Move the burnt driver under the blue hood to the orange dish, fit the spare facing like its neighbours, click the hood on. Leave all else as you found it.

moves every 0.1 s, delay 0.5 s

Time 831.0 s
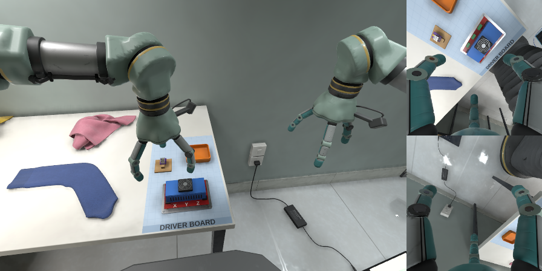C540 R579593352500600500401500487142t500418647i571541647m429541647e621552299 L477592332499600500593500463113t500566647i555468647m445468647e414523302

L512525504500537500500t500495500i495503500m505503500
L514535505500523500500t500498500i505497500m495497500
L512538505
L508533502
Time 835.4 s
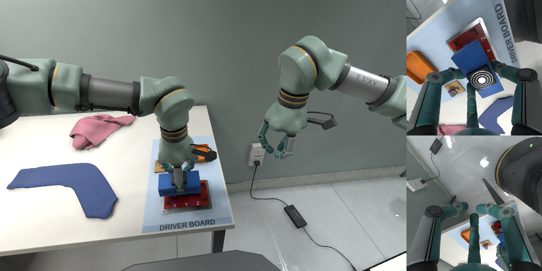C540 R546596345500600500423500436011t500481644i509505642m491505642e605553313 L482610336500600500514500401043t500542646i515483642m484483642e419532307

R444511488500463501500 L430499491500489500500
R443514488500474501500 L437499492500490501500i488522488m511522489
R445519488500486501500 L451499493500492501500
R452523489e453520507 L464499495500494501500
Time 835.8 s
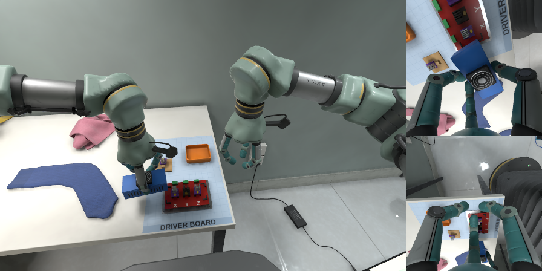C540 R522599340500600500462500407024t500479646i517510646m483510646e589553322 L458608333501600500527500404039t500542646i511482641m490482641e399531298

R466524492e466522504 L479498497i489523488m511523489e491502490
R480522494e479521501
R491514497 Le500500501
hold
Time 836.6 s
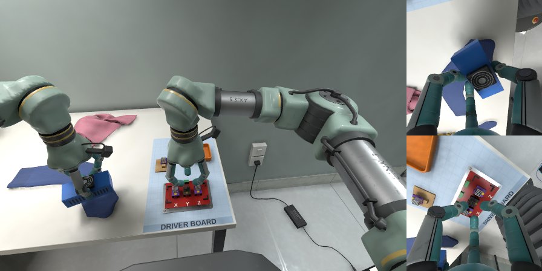C540 R489611334501600500511500401026t500479647i518511647m482511647e559559329 L425609329501600500544500410039t500542646i511483641m490483641e378533279

Li491524489m508524490
hold
R502498499 L503499499
hold
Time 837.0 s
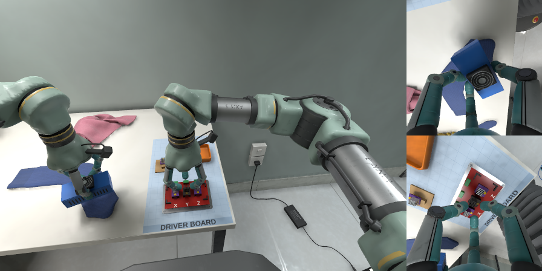C540 R488613333500600500511500401026t500479647i518511647m482511647e558561329 L425609329501600500544500410039t500542646i511483641m490483641e378533279

hold
R502498499
Li492524490m507524491
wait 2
R501504499500499500500
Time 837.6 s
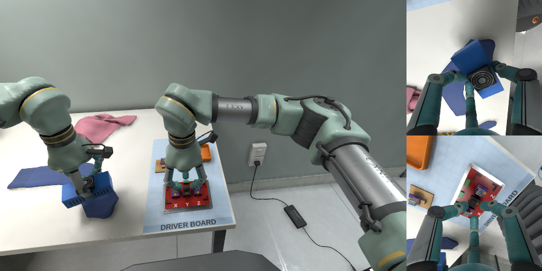C540 R488613333500600500511500401026t500479647i518511647m482511647e558561329 L425609329501600500544500410039t500542646i511483641m490483641e378533279

R501510499 Li493524490m506525490
R501513499
R500512499501499500500
R500510499
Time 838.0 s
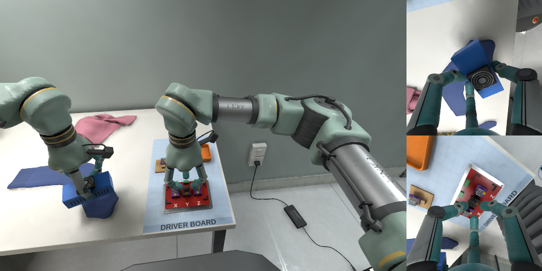C540 R489613333500600500511500401026t500479647i518511647m482511647e559561329 L425609329501600500544500410039t500542646i511483641m489483641e378533279

R500509499
R501506499 Lt500462485i494524491m505525491
hold
hold
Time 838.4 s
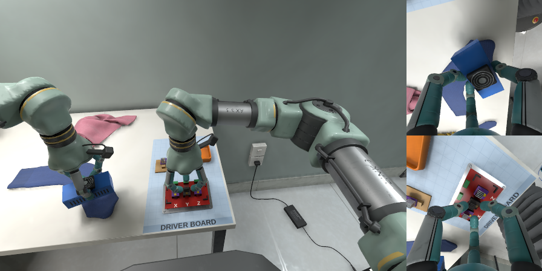C540 R489616333500600500512500401026t500479647i518511647m482511647e559562329 L425609329501600500544500410039t500542646i511483641m489483641e378533279

hold
R501500499t500504500i496498500m504498500
Rt500505500i495497500m505497500 Li495525491m504525492
R501500499t500505500
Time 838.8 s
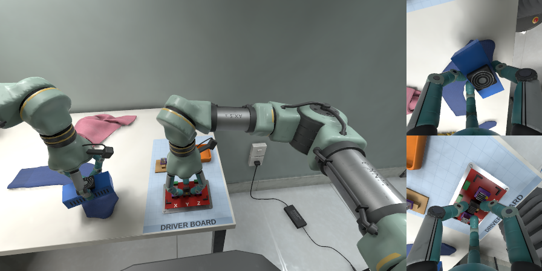C540 R488619333500600501513501401026t500479647i518511647m482511647e558565329 L425609329501600500544500410039t500543646i511483641m489484641e378533279

Rt500505500i495497500m505497500
Rt500499500i495497500m505497500
Rt500499500i495497500m501499500
Rt500503498i497498498m503498498 Li496525492m503526492
Rt500508497i494497496m507496496
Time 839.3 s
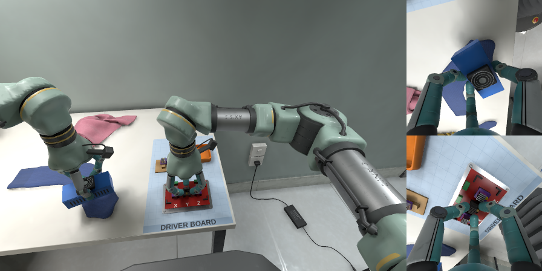C540 R488620333500600501513501401019t500482647i515509647m485509647e558565329 L425609329501600500544500410039t500543646i511484641m489484641e378533279

Rt500510496i492496494m511495494
hold
R501496499t500508497i492495495m510494495 Li497526492m502526492
R501492499
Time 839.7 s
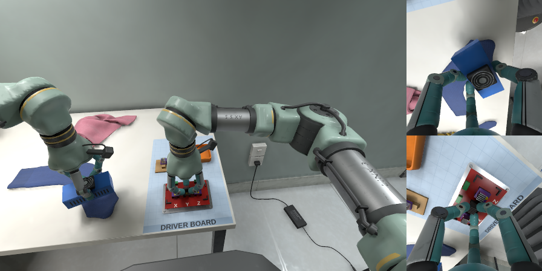C540 R488620333500600501513501401015t500482647i512506648m487507648e558565329 L425609329501600500544500410039t500543646i511483641m489484641e378533279

R501486499
R502483502500501500500
R504481513500505500500 Li498526492m501526492
R506481528500511500500
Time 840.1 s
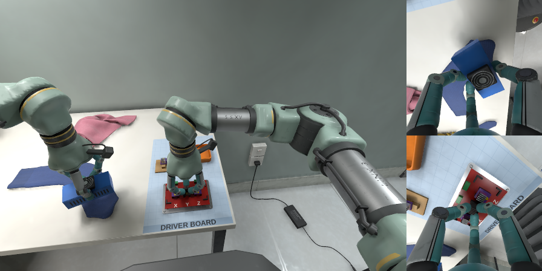C540 R488620333500600501513501401013t500485646i511507646m488508647e558565329 L425609329501600500544500410039t500543646i511484641m489484641e378533279

R509486546500517500500
R511492559500522501500
R513496567500525501500
R514498569500527500500i491494496m510492495
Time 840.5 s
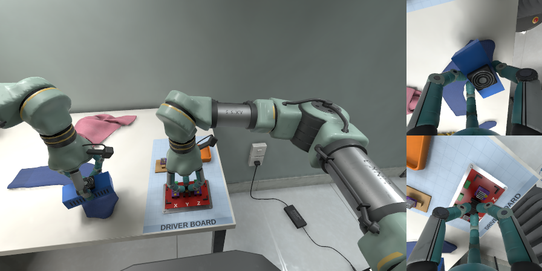C540 R489616334500600501512501401013t500485646i511507646m488508647e558563329 L425609329501600500544500410039t500543646i511484641m488484641e378533279

R513501564501526500500t500509496i490494494m511492493
R511504554501523500500t500510496i489493494m512491493
R508510539501516500500t500510495i488493493m513491492
R505513524
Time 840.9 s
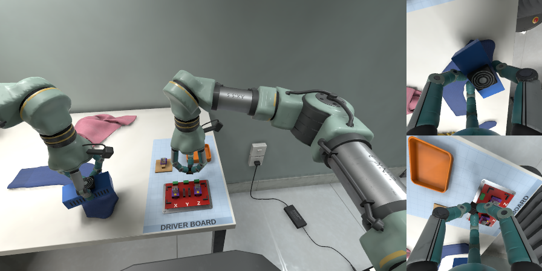C540 R491612349500600500493500400013t500485646i511507646m488508647e559559329 L425609329501600500544500410039t500543646i511484641m488484641e378533279

R503511511
Rt500507497i492495496m509493495
hold
R501499499501500500500
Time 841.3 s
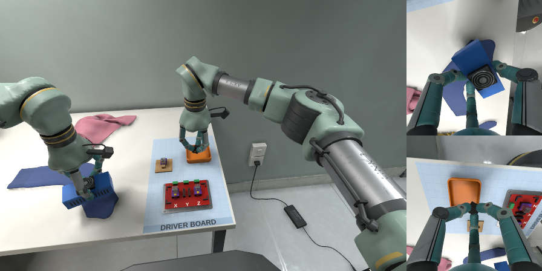C540 R495613370500600499465499407012t500485647i511506646m488507647e554558329 L425609329501600500544500410039t500543646i511484641m488484641e378533279

Ri492495496
hold
R501502499
R501508499
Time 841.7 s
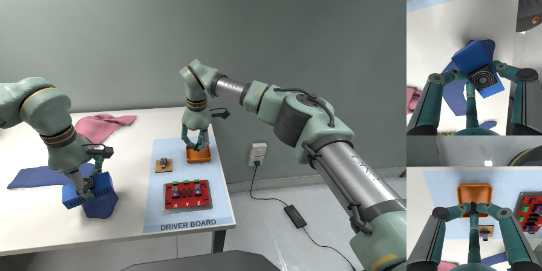C540 R495616375500600500460500408012t500484647i511507646m488507647e550559329 L425609329501600500544500410039t500543646i511484641m488484641e378533279

R501512499
R501513498
R501511499
R501509498
R502506499 Li499526493m501526493
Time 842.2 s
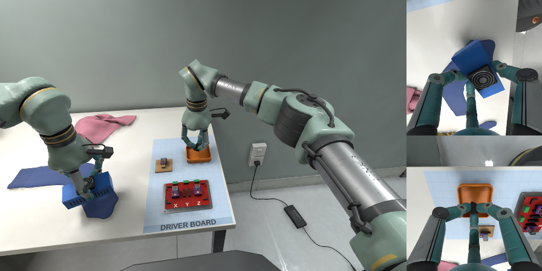C540 R495617375500600500460500408013t500484647i511506646m488507647e550560329 L425609329501600500544500410039t500543646i511484641m488484641e378533279

hold
hold
hold
R501499499t500506498i494496497m507495496
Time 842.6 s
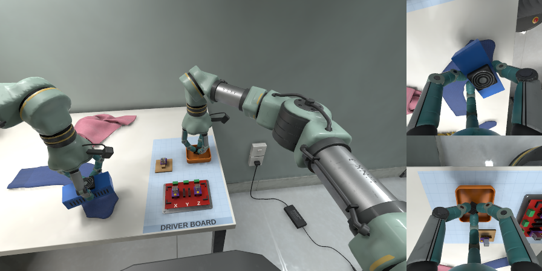C540 R495621375500600500460500408013t500484647i511506646m488507647e550562329 L425609329501600500544500410039t500543646i511484641m488484641e378533279

Rt500502499i498499499m503498499
Rt500499500i501500500m499500500
R501498499t500498500i502501500m498501500
Rt500497500i503502500m497501500
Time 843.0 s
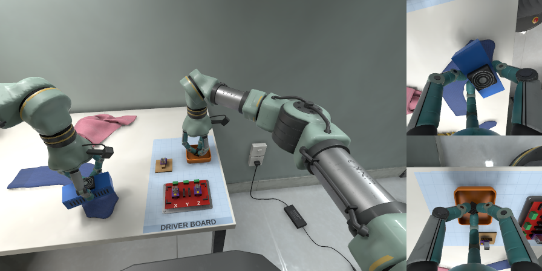C540 R495623375500600500460500408013t500484647i512507647m488507647e550563329 L425609329501600500544500410039t500543646i511484642m488485642e378533279

R501497499t500496500i504502500m496502500
R501494499t500488500i511506500m489506500
R501489498i511507500m489507500
R499482498
R496478496500502500500i505503500
R484479492500510500500
R470483486500520501500
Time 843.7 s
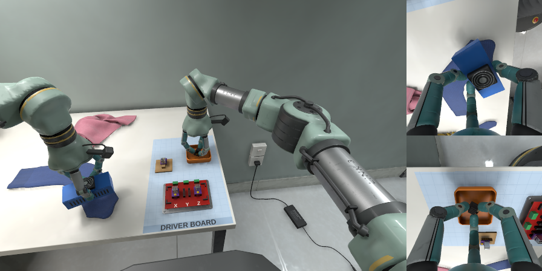C540 R495622375500600500460500408021t500480647i515509647m484509647e550563329 L425609329501600500544500410039t500544646i511484642m488485642e378533279

R454490480500529501500
R444495477500535500500
R446499477500536500500
R455501480500533500500
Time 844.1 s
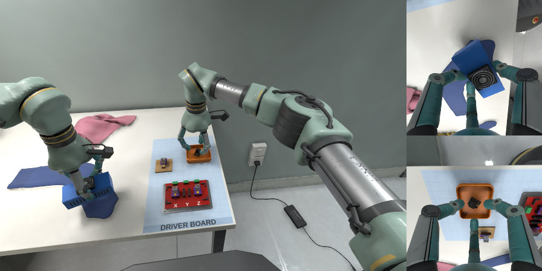C540 R494617374500600500459500409043t500470647i525515647m474515647e550560329 L425609329501600500544500410039t500544646i511484642m488485642e378533279

R468505485500523500500
R479508490
R488507493
hold
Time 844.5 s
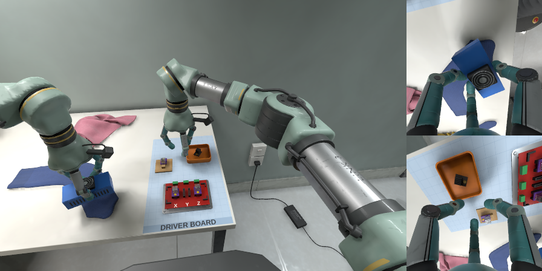C540 R479614368500600500432500427044t500470647i526515647m474515647e540559328 L425609329501600500544500410039t500544646i511484642m488485642e378533279

hold
hold
hold
hold
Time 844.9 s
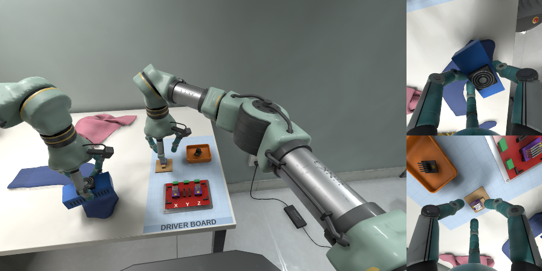C540 R468616364500600500416500446044t500470647i526515647m474515647e528561326 L425609329501600500544500410039t500544646i511484642m488485642e378533279

R501500499500498501500t500505500i496498500m505497500
R501502499500496501500t500506500i495497500e496507499
R501504499500494501500t500506500m506497500
R501506499501494500500t500506500i495497500m506497500
R501508499t500506500i495497500m506497500
R501509499t500506500i495497500m506496500
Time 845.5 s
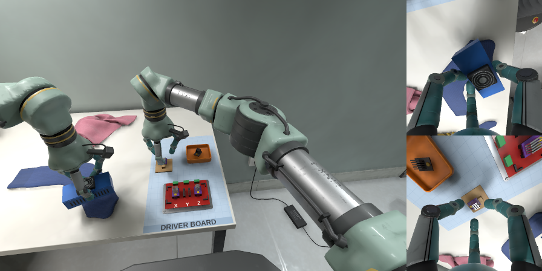C540 R467617363500600500416500446044t500470647i526515647m474515647e527562325 L425609329501600500544500410039t500544646i511484642m488485642e378533279

R501507498500499500500t500506500i495497500m506496499
Rt500506500i495497500m506496499
Rt500506500i495497500m506497500
Rt500506500i495497500m505497500
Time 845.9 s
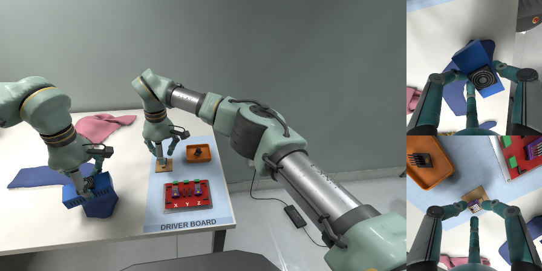C540 R467618364500600500419500441029t500478647i520512647m480512647e527563325 L425609329501600500544500410039t500544646i511484642m488485642e378533279

Rt500503498i496498498m504498498
Rt500506496i492495495m508495495
Rt500509494i488493492m512493492
Rm511493493
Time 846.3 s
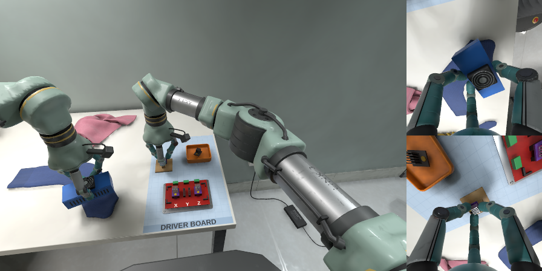C540 R467621364500600500420500440016t500485647i515509647m487508647e527565325 L425609329501600500544500410039t500544646i511484642m488485642e378533279

Ri489494494
Rm510494494
hold
hold
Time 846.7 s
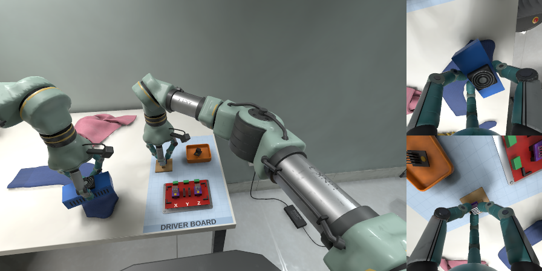C540 R467621363500600500420500440013t500486647i514508647m488507647e527565325 L425609329501600500544500410039t500544646i511484642m488485642e378533279

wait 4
R501493499
R502488498
R504478495
R507473491500497500500
R508476489500485500500
